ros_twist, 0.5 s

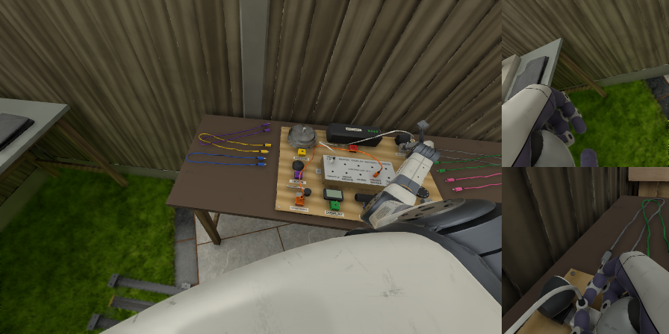R 377 -862 844, 65 -26 -71, -31 -95 6, 2, tips 19 35 107, 19 58 109, 7 45 63, -10 44 55, -23 42 50. L 390 470 1136, 0 0 -100, -100 1 0, 10, tips 17 -29 107, 18 -65 108, 6 -43 74, -10 -40 66, -21 -40 59. Base. Head -22 55. Camera 116 -26 1473, 53 -22 -82, -38 -93 0

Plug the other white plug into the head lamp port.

right_twist: {linear: {x: 0.004, y: -0.004, z: 0.006}, angular: {x: 0.00, y: 0.00, z: 0.00}}
right_gripper: {position: 0.009}
right_thumb: {thumb_x: 0.000, thumb_y: -0.010, thumb_z: -0.001}
right_index: {index_x: -0.001, index_y: 0.014, index_z: -0.002}
right_middle: {middle_x: 0.000, middle_y: -0.002, middle_z: 0.013}
right_ring: {ring_x: 0.000, ring_y: -0.005, ring_z: 0.015}
right_little: {little_x: 0.000, little_y: -0.005, little_z: 0.007}
left_twist: {linear: {x: 0.000, y: 0.000, z: 0.000}, angular: {x: 0.00, y: 0.00, z: 0.00}}
left_gripper: {position: 0.010}
left_thumb: {thumb_x: 0.000, thumb_y: 0.000, thumb_z: 0.000}
left_index: {index_x: 0.000, index_y: 0.000, index_z: 0.000}
left_middle: {middle_x: 0.000, middle_y: 0.000, middle_z: 0.000}
left_ring: {ring_x: 0.000, ring_y: 0.000, ring_z: 0.000}
left_little: {little_x: 0.000, little_y: 0.000, little_z: 0.000}
cmd_vel: {linear: {x: 0.000, y: 0.000}, angular: {z: 0.000}}
head: {pan: 0.00, tilt: 0.00}
